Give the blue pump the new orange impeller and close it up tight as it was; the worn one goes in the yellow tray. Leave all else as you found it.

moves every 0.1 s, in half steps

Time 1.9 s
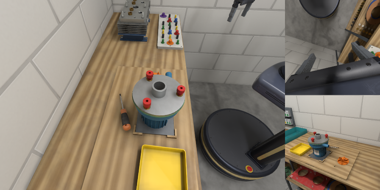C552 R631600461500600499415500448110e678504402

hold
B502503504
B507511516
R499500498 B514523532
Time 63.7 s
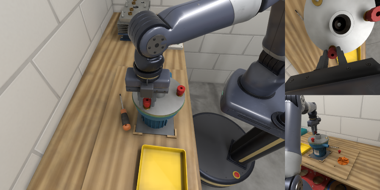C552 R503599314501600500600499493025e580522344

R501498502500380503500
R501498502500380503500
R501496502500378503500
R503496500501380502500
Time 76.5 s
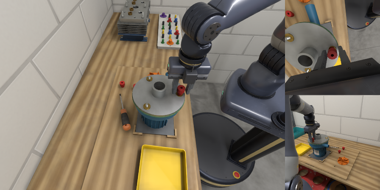C552 R532600327500600500599500487035e604506354

R501500502500618500500
R501498502500618500500
R501498502499622498500
R503498503497622500500
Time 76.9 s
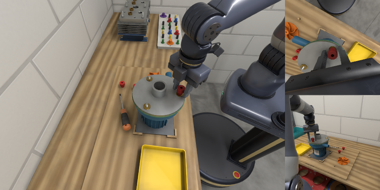C552 R532600327500600500552500415035e604506354

R501500502498622501500
R503500500500622500500
R503498500499618498500
R501498502497620500500
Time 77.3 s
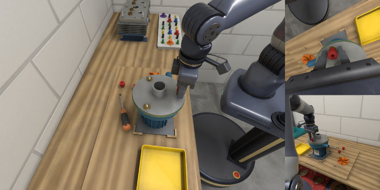C552 R532601327500600500466500406035e604506354

R500498503498620501500
R501498502500622500500
R503498500499622498500
R501500502499618498500
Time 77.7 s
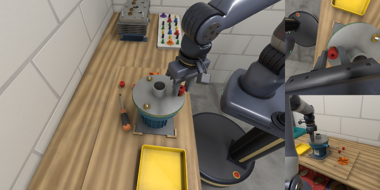C552 R532600327500600500405500468035e604506354

R501500502500620500500
R501500502498622501500
R501498502498604501465
R503498503500522500500
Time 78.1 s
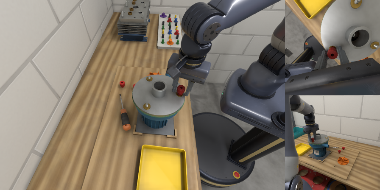C552 R532600327500600500410500543028e604506354

R501498502500430500500
R503500500500388500500
R503500500501378502500
R503500500501380502500
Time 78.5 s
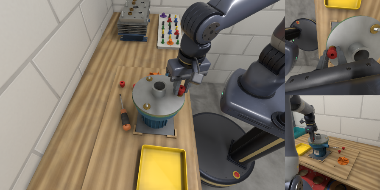C552 R532600327500600500407500464025e604506354

R503500500501378502500
R503500500501380502500
R504500502501380502500
R504500502501378502500
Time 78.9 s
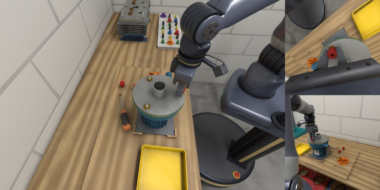C552 R532600327501600500469500405025e604506354

R504500502501378502500
R504500502501378502500
R504500502501382502500
R504500502501378502500
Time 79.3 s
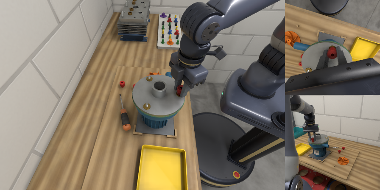C552 R532600327501600500556499417025e604506354

R505500503501378502500
R505500503500380503500
R504500505500378503500
R504498505501382502500
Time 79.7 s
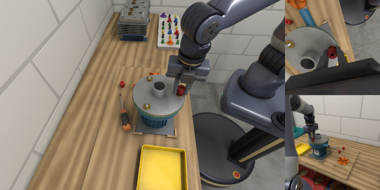C552 R532600327501600499600499492025e604506354

R504498505501382502500
R503498503501380502500
R503498503501380502500
R503498503500380503500
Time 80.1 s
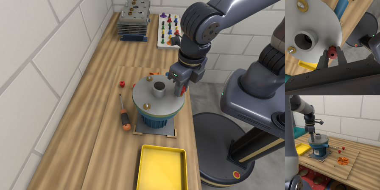C552 R532600327501600500576499564025e604506354

R503498503500380503500
R501498504500378503500
R501498502500386503500
R501500502500430503500
